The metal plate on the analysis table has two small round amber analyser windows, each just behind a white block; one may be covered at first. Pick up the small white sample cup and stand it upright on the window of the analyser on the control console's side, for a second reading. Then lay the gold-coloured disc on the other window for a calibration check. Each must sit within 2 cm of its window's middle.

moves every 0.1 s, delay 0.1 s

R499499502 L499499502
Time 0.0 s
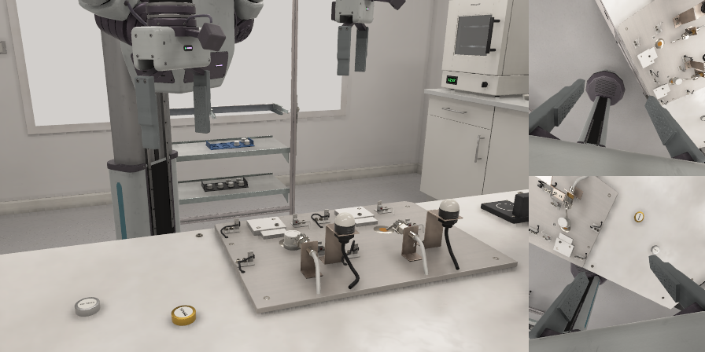C517 R470532406500600500453500412104e415442427 L546516489500600500453500412104e522424550

hold
R497499500500502499500
R493499498499504498500
R489500496499507496500
R486502495499509495500
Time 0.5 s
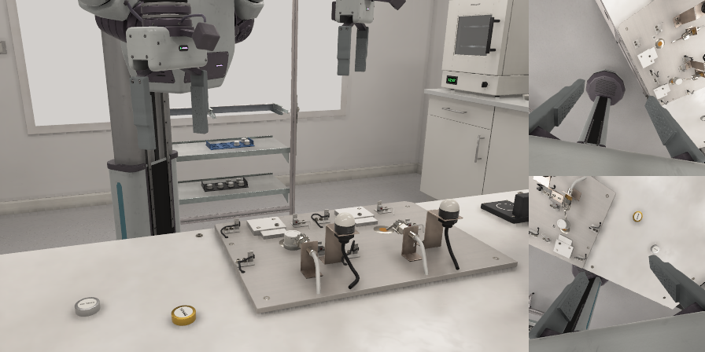C517 R468532406502600500450500414104e413442427 L546516489500600500453500412104e522424550

R484505495500511493500e472517498
R485508496500512492500
R488511498501513491500
R493515501501513491500 L500500502
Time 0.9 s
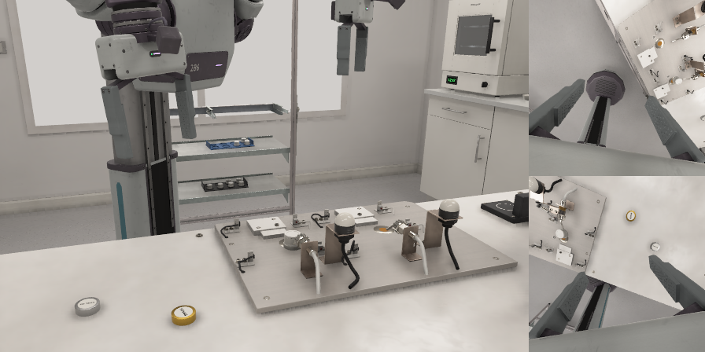C517 R463535403511599499437506422104e401449427 L546516489500600500453500412104e522424550

R500518505502512490500
R508520509503511490500
R516520513504509489500e488547494
R524519516504507490500e495548492
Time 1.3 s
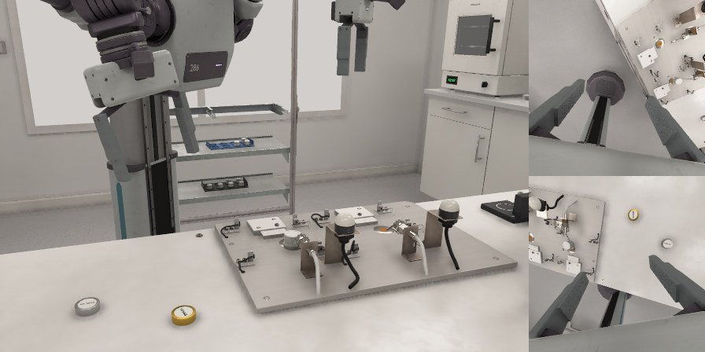C517 R464542405525597500427518434104e391465425 L546516489500600500453500412104e522424550

R530515518503504490500e505548491
R533511519503503491500
R536507520502501491500e515540491
R535504520502500492500e518535491
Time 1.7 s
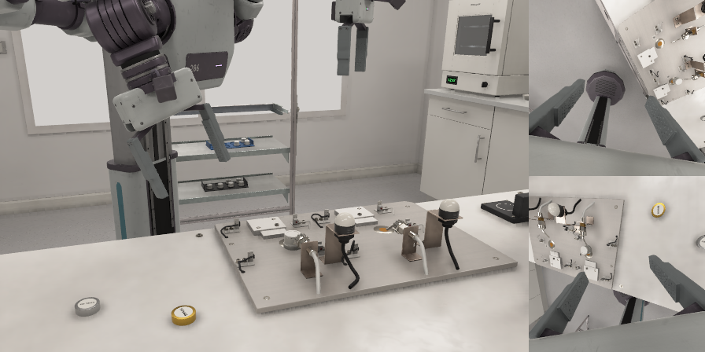C517 R476548411537593502427531439104e391482422 L546516489500600500453500412104e522424550

R532500518501499493500e520526492
R527499515500499495500e518520494
R520498512500499496500
R512498509
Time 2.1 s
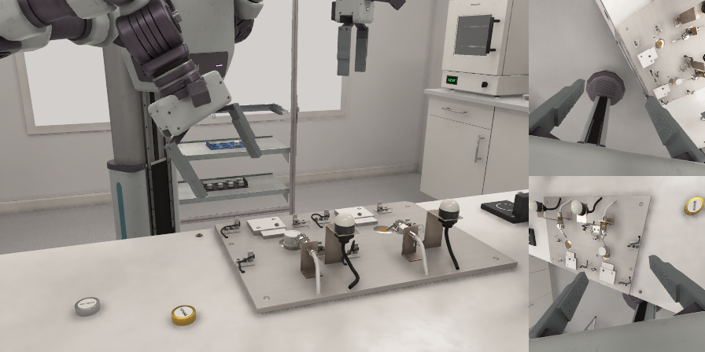C517 R488549417545589504430537439104e398493419 L546516489500600500453500412104e522424550

R506498505
hold
hold
hold
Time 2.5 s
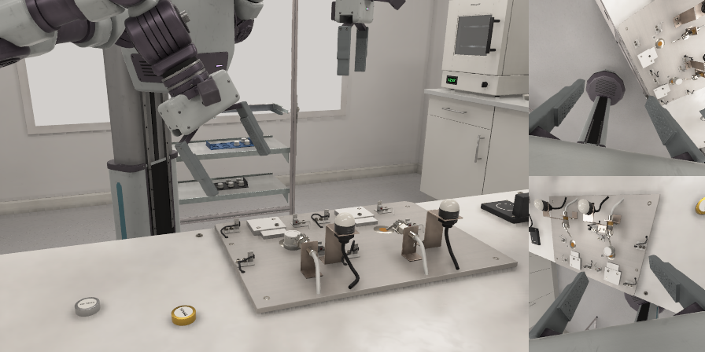C517 R491549418546589504431539439104e400495419 L546516489500600500453500412104e522424550

hold
hold
R498498503
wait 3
R503502503500501503460e513502496
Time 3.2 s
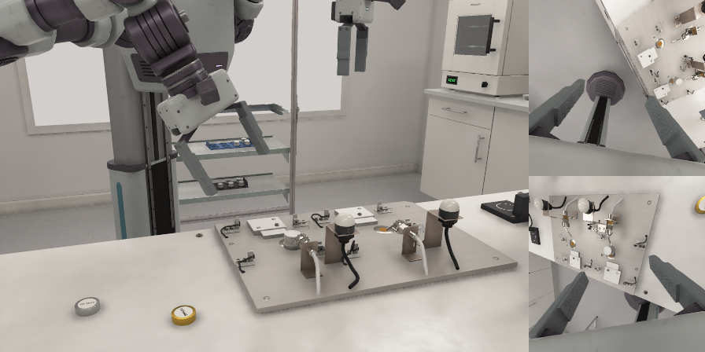C517 R490548419546589504431539439104e400495419 L546516489500600500453500412104e522424550

R506505505500501506460e522497493
R510507505499501509460e530492491
R513510505499501510460e537487490
R517513507499502511460e544484490
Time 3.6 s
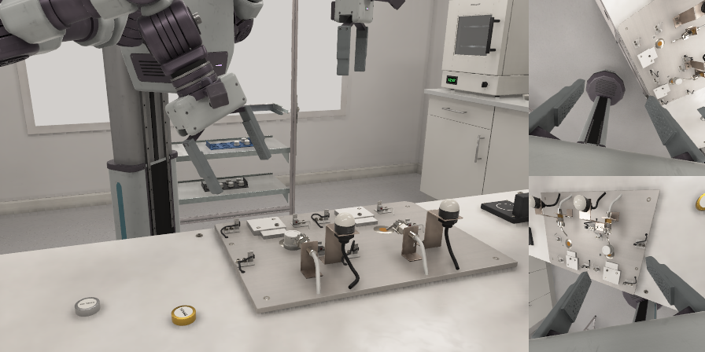C517 R492550420540592504428534439089e406494417 L546516489500600500453500412104e522424550

R520515508499502512467e550484492
R523519509499503514500e560484495 Le500502497
R529527510499503517500e575487500 Le500503497
R531535511498503519500e583489507
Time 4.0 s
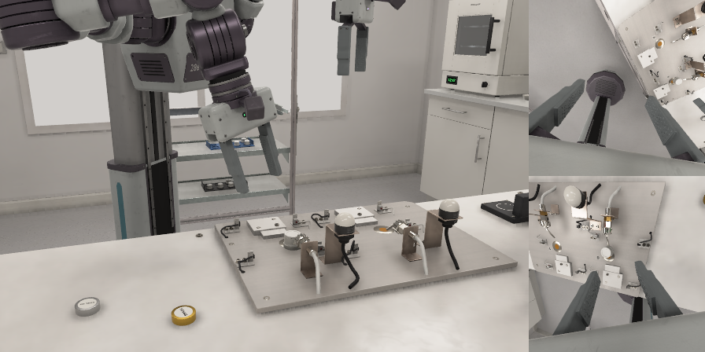C517 R500557422525597503422521441053e425488414 L546516489500600500453500412104e522424550

R527541511498503518500e578493512
R519540508499503513500e561496514
R510532505499501507500e536499510 Le500502497
R503521503e517500505
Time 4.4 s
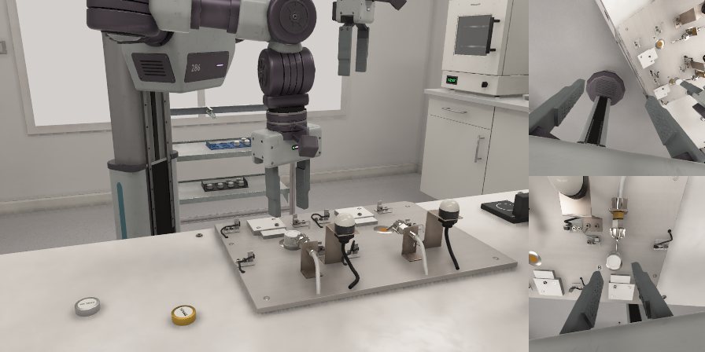C517 R511572425502600501417502444047e454484418 L547516489500600500453500412104e523423550

hold
R499501502
hold
hold
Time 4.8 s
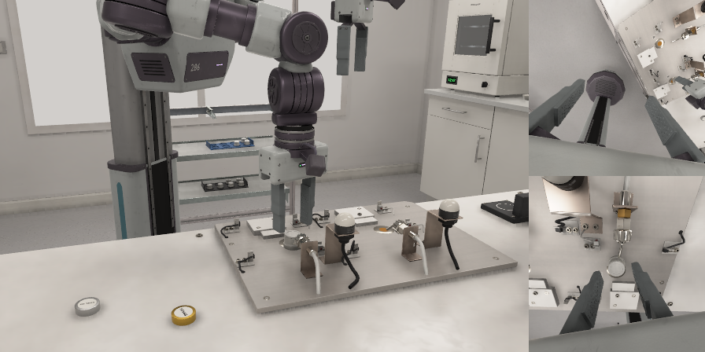C517 R512577425500600500417500444047e457484419 L546516489500600500453500412104e522424550

hold
hold
R499507502
R499515503
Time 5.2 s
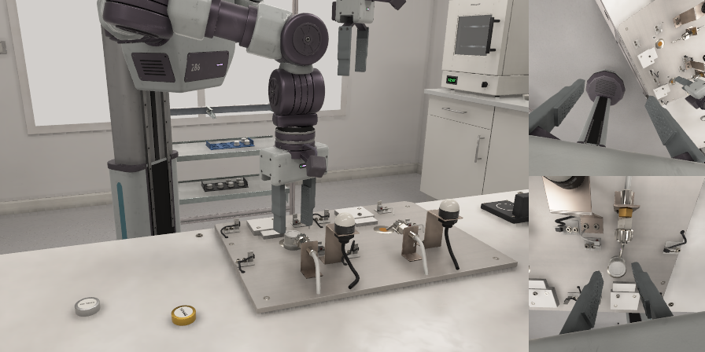C517 R512577426500600500417500444047e457484419 L546516489500600500453500412104e522424550

R499519503
R500516502500500500477
R499510502
R499504501
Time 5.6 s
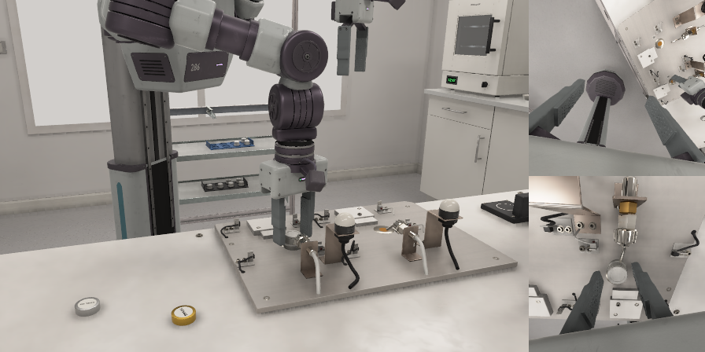C517 R512584426500600500417500444045e458488419 L546516489500600500453500412104e522424550

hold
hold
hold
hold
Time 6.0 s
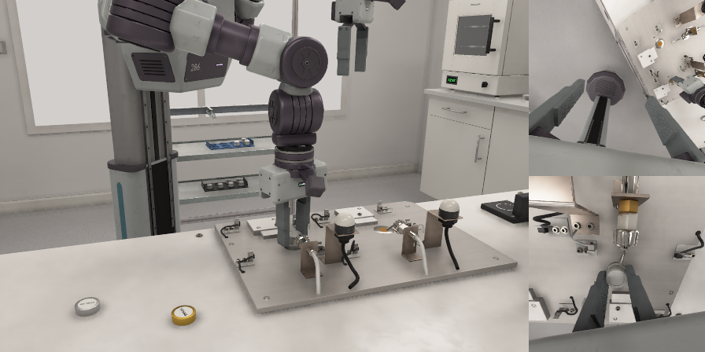C517 R512585426500600500417500444028e458489419 L546516489500600500453500412104e522424550

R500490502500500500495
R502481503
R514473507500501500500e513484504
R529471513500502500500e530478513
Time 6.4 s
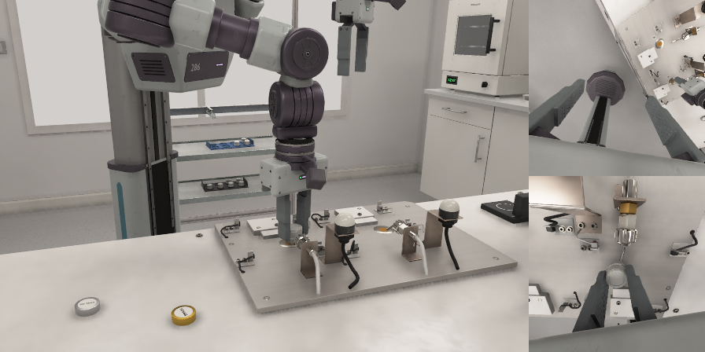C517 R513581426500600500417500444028e458487419 L546516489500600500453500412104e522424550

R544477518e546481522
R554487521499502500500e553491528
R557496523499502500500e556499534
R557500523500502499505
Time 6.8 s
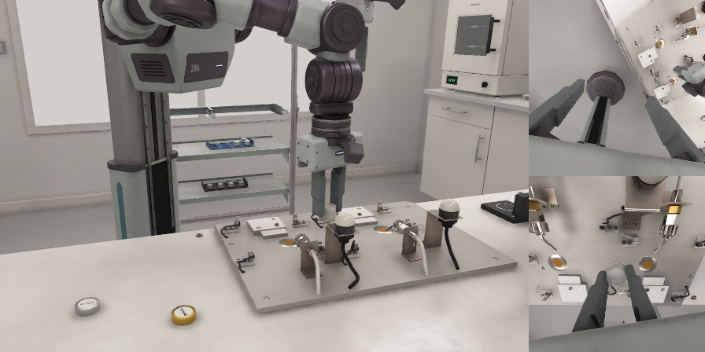C517 R530574433499600500415500447029e472480426 L546516489500600500453500412104e522424550

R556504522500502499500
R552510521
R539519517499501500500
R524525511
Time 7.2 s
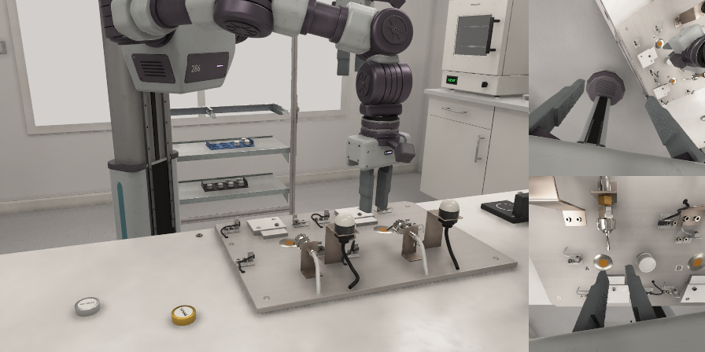C517 R552577441500600501414500449026e493483442 L546516489500600500453500412104e522424550

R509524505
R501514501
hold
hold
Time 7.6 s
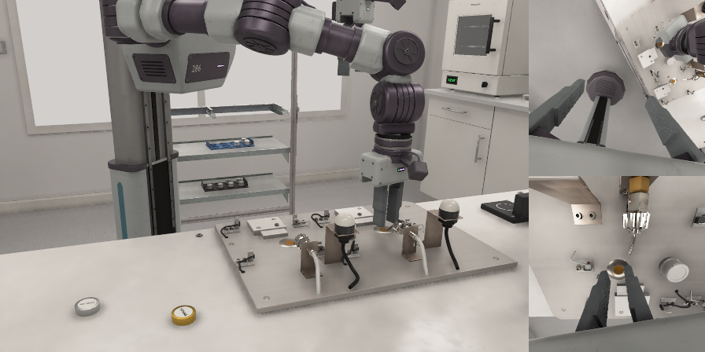C517 R556584443499600500414499449024e500490451 L546516489500600500453500412104e522424550

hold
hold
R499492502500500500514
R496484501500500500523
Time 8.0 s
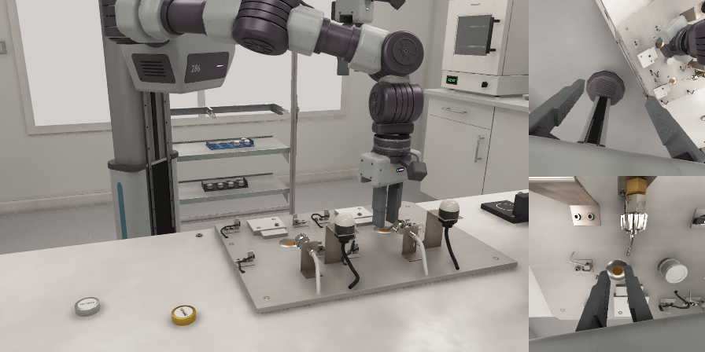C517 R556584442500600500414500449024e500490451 L546516489500600500453500412104e522424550

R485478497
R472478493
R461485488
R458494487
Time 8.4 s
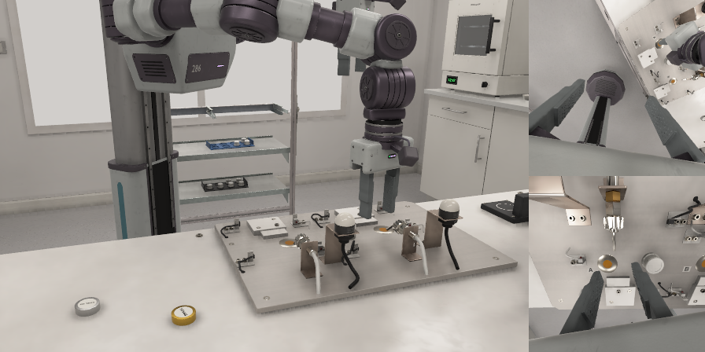C517 R550577440500600500414500449047e495485444 L546516489500600500453500412104e522424550

R465501489500500500500
R476502493
R488500498
hold
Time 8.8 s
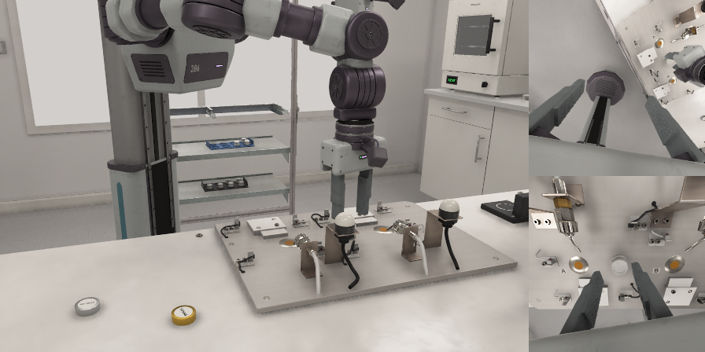C517 R538577436500600500414500449047e482484432 L546516489500600501453500412104e522424550

hold
hold
hold
hold
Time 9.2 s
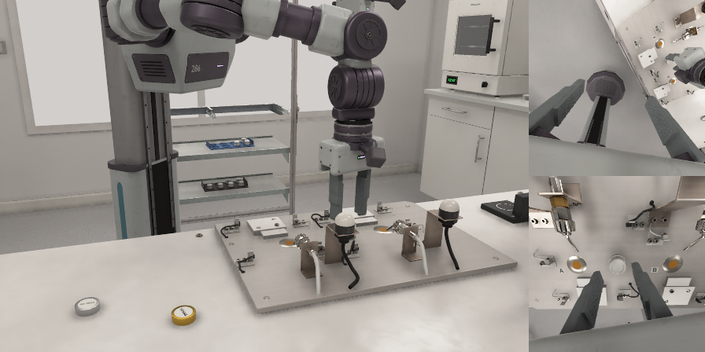C517 R537577436500600500414500449047e481484432 L546516489500600500453500412104e522424550

hold
R499499501
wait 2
R499504501
R499509501
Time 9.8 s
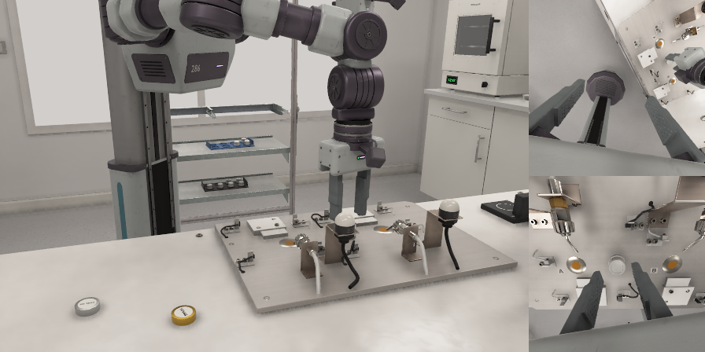C517 R537577436500600500414500449047e481484432 L546516489500600500453500412104e522424550

R499514501
R499515502
R499513502e505507503
R499509502500500500476
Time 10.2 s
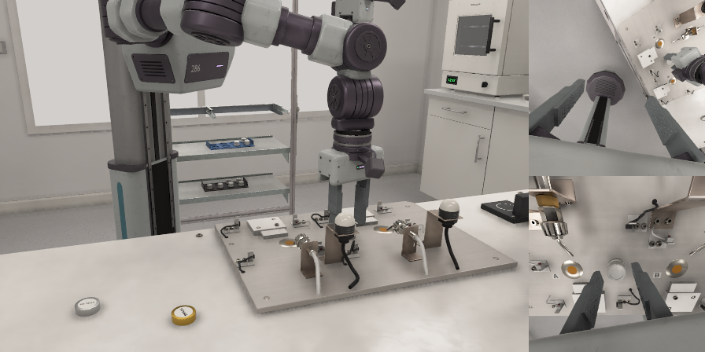C517 R537582435500600500414500449047e482487432 L546516489500600500453500412104e522424550

R500504502
R499502502
hold
hold
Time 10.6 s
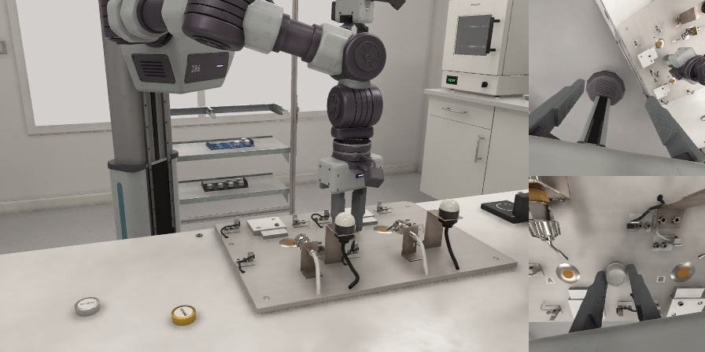C517 R537585436500600500414500449029e482488432 L546516489500600500453500412104e522424550

R499491501
R501482502500500500493
R512472506
R524470511500500500504
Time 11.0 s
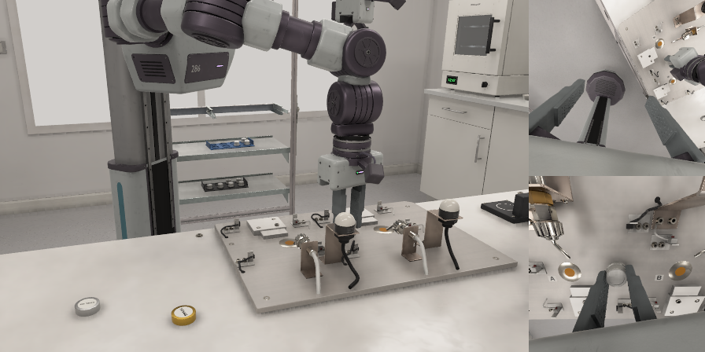C517 R537582435500600500414500449028e482487432 L546516489500600500453500412104e522424550

R538481516
R545499519
R535518516499500500500
R520527509
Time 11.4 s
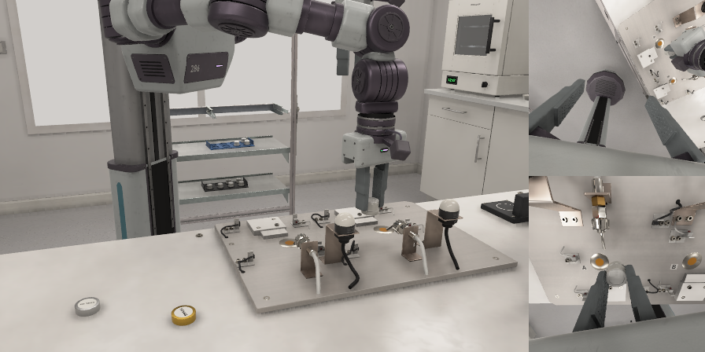C517 R550575440500600501414500449028e493484443 L546516489500600500453500412104e522424550

R506525503
R500516501
R497506501
R498502502
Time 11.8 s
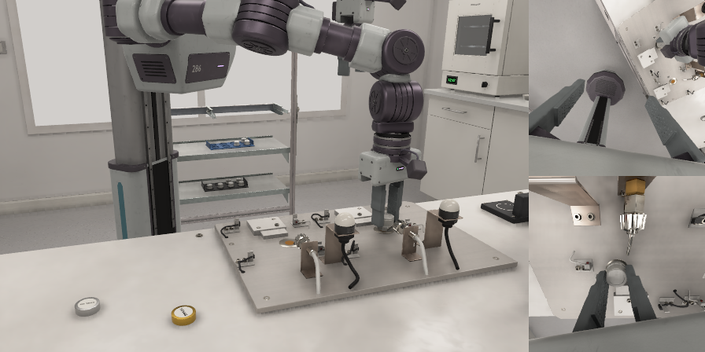C517 R556584442500600500414500449028e499491450 L546516489500600500453500412104e522424550

hold
hold
hold
R498499502500500500514
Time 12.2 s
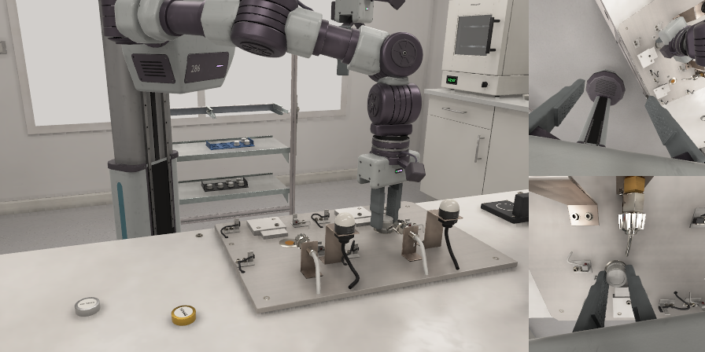C517 R555585442500600500414500449028e499491450 L546516489500600500453500412104e522424550

hold
hold
R499499501
hold
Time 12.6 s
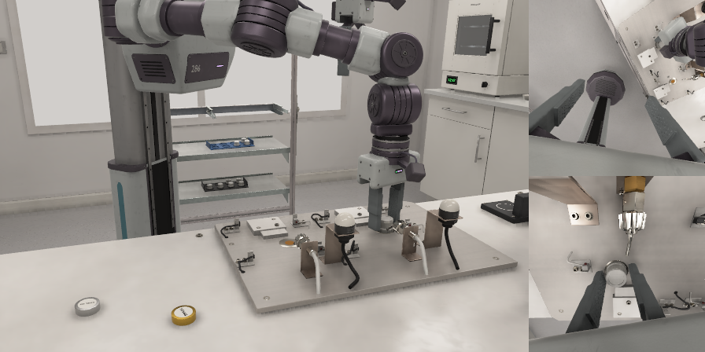C517 R555585442500600500414500449042e499491450 L546516489500600500453500412104e522424550

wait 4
R498499502
R498499503
hold
hold
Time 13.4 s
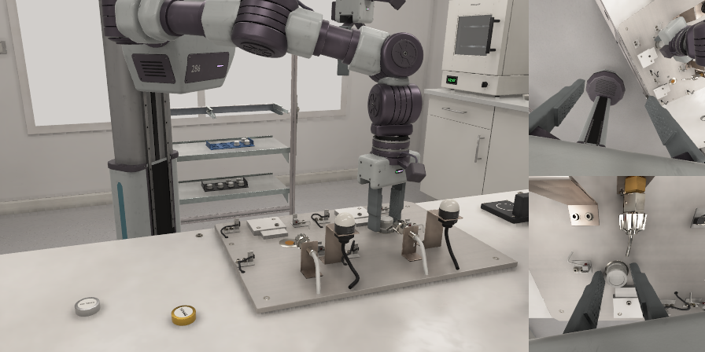C517 R556585442500600500414500449042e499491450 L546516489500600500453500412104e522424550

hold
R498490502
R497480501
R491466499e493476489
R481459495500500500504e483470480
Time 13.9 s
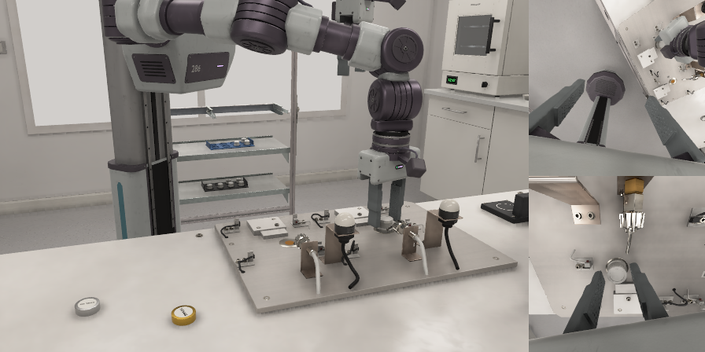C517 R556582443500600500414500449042e499489449 L546516489500600500453500412104e522424550

R467461489e470470469
R453471483e459473463
R444483480500499501500
R441490479
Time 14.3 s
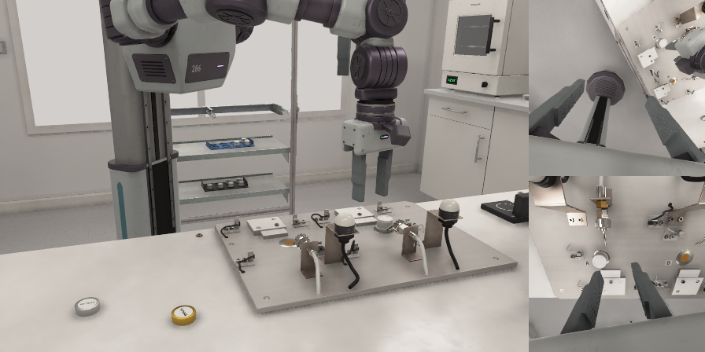C517 R545568438501600499414500449046e487478437 L546516489500600500453500412104e522424550

R440496478500499501500e450492469
R442497478501499500500e449488474
R443498476
R445499473501499500500
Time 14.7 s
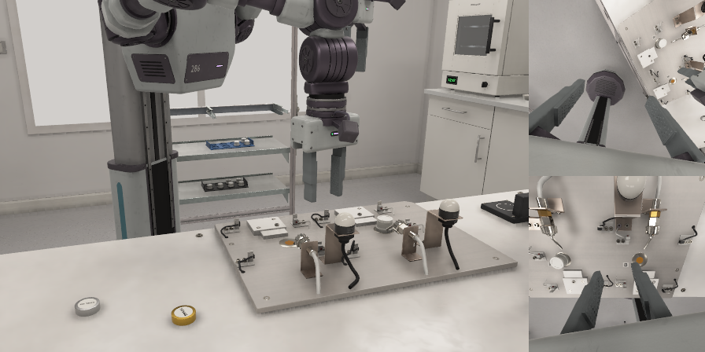C517 R522566429500600499415500447046e466472424 L546516489500600500453500412104e522424550

R448501468500498501500
R451502464
R455503460
R458505457500499500500e465504494
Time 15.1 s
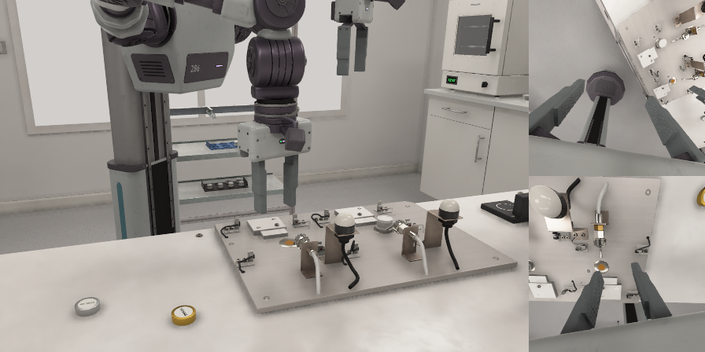C517 R502566417500600500416500445046e446473417 L546516489500600500453500412104e522424550

R461506454
R463507452499499500500
R465510452499499500500
R466514452
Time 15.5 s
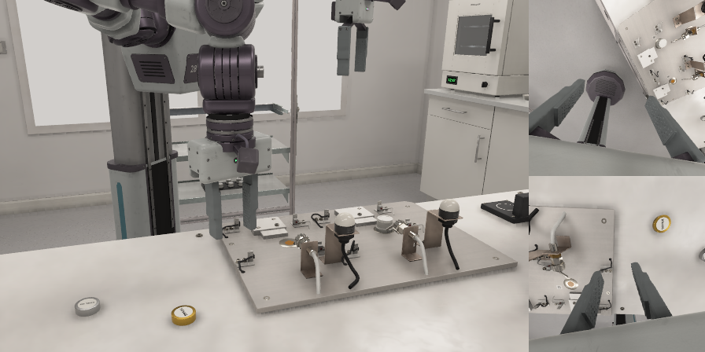C517 R487569398501600501417501445046e433475415 L546516489500600500453500412104e522424550

R469521457499499501500
R475526465
R483527477499499500500
R492521489e506516499
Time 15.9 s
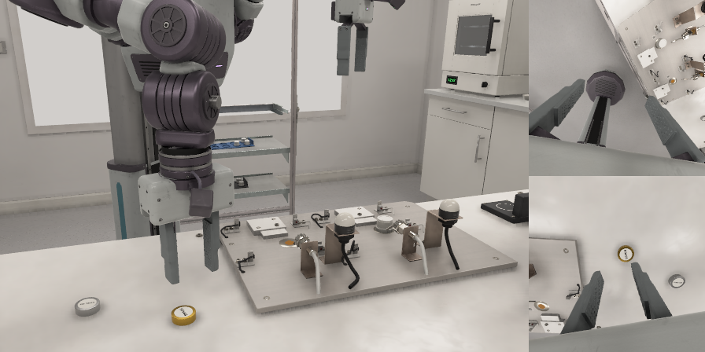C517 R475577381500600501418500443046e430480414 L546516489500600500453500412104e522424550

R497512498e504513500
R499504501
hold
hold
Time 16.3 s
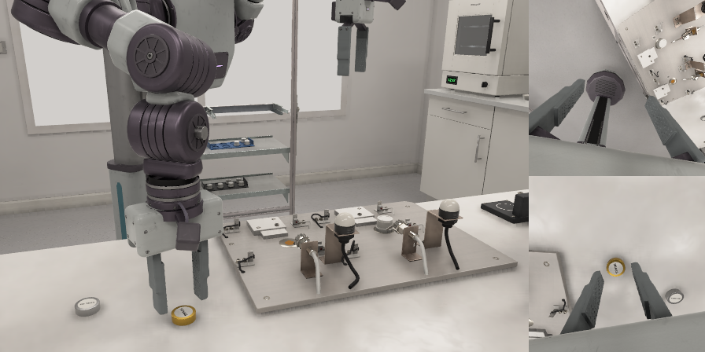C517 R473583378500600500418500443046e431485414 L546516489500600500453500412104e522424551

hold
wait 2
R501499502
hold
hold
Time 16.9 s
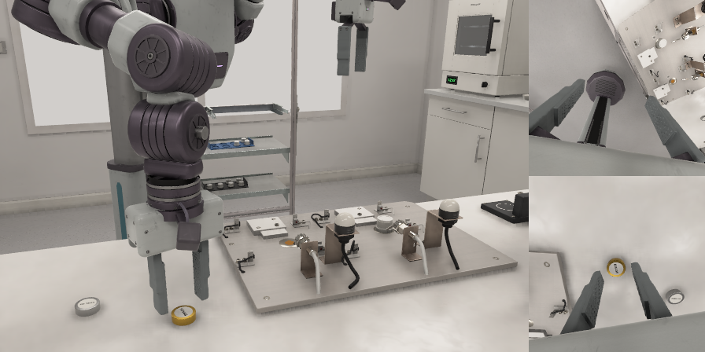C517 R473583378500600500418500443046e431485414 L546516489500600500453500412104e522424550

R500498502
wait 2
R499505502
R499511503
R499513503
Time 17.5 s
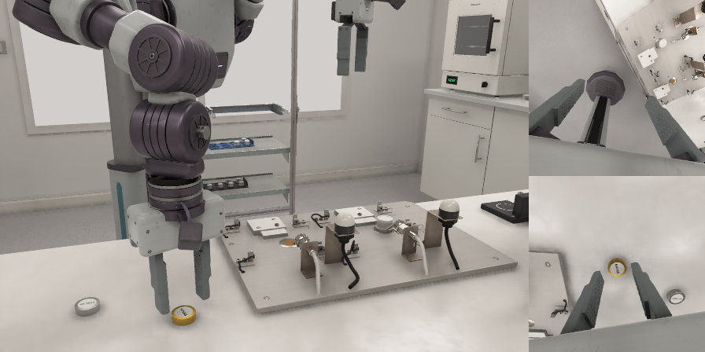C517 R473583378500600500418500443046e431485414 L546516489500600500453500412104e522424551

R500511502500500500480
R500507502
hold
hold
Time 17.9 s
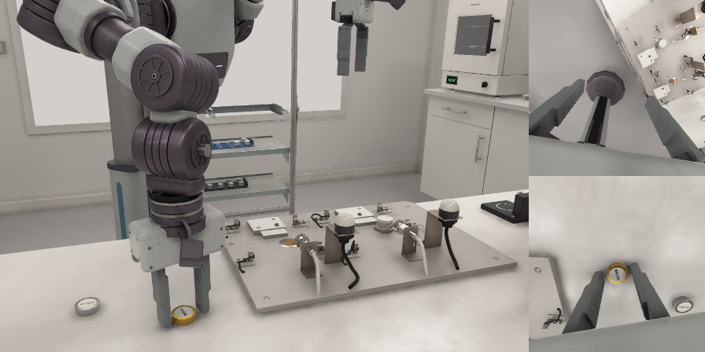C517 R473588378500600500418500443040e432488414 L546516489500600500453500412104e522424550

R499499502
hold
R499499502500500500493
R499499502500500500504
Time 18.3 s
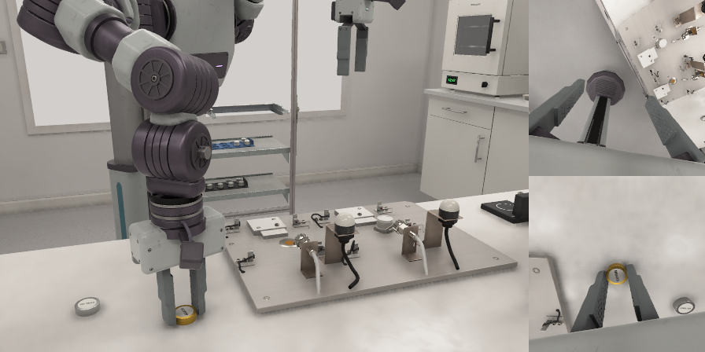C517 R473589378500600500418500443031e432488414 L546516489500600500453500412104e522424551

hold
hold
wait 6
R499491502
R500481503
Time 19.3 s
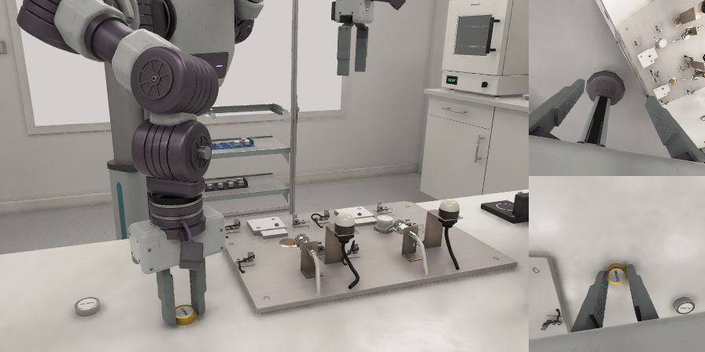C517 R473589378500600500418500443031e432488414 L546516489500600500453500412104e522424550

R505467508
R510460517
R521465530
R529476542e511489501
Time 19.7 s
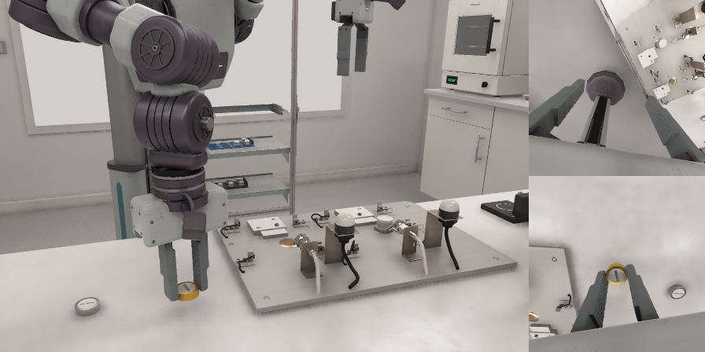C517 R475579381501600500418500443031e429483414 L546516489500600501453500412104e522424551

R535488549e519493501
R537495550e525494502
R536500550
R536500550
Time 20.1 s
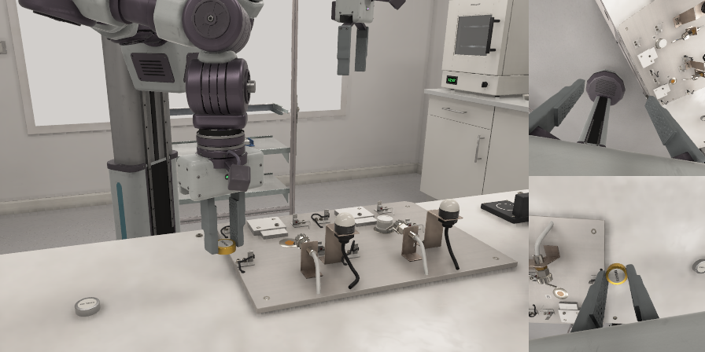C517 R488572397500600499418500443031e434479414 L546516489500600500453500412104e522424550

R536499551
R535501550
R534507549
R531516544e540507510
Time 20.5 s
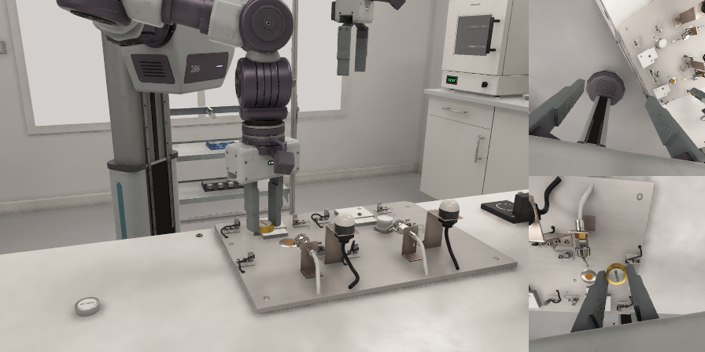C517 R502573416500600500418500443031e446480416 L546516489500600500453500412104e522424550

R522525532
R512529518
R503524507
R500515502
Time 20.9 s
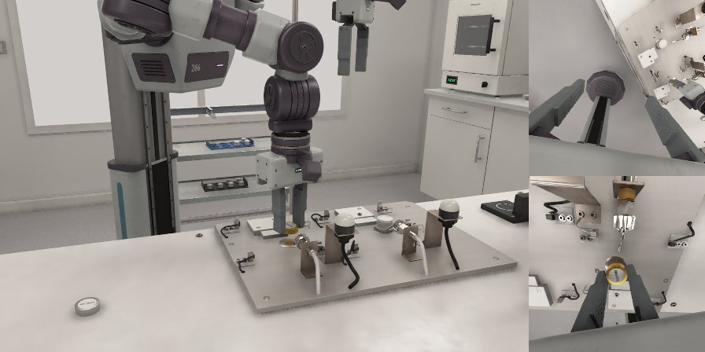C517 R511582429500600500418500443031e458484419 L546516489500600500453500412104e522424550

R499506500
R499501501
hold
hold
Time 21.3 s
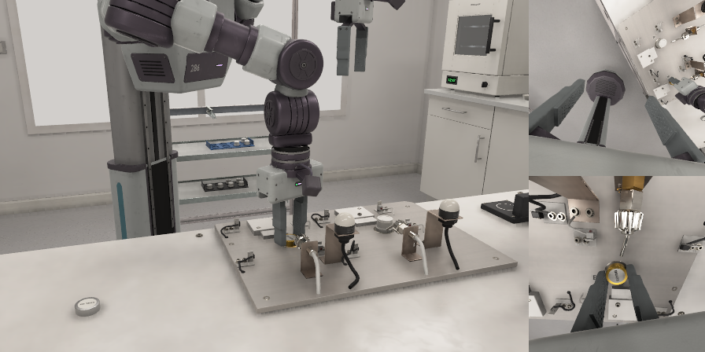C517 R511586429500600500418500443031e459487419 L546516489500600500453500412104e522424550

hold
hold
hold
hold
R500499501
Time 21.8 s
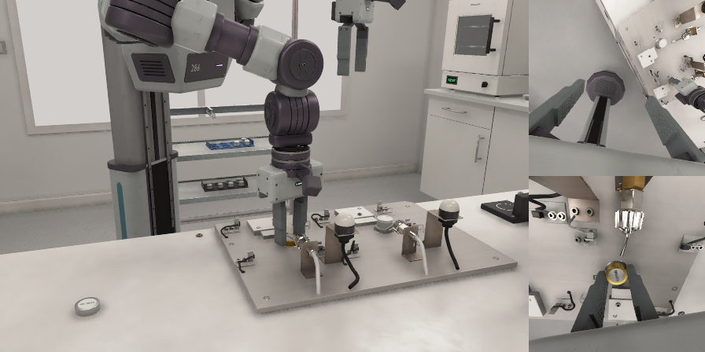C517 R511586429500600500418500443031e459487419 L546516489500600500453500412104e522424550

hold
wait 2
R499499501500500500515
R499498501500500500513
hold
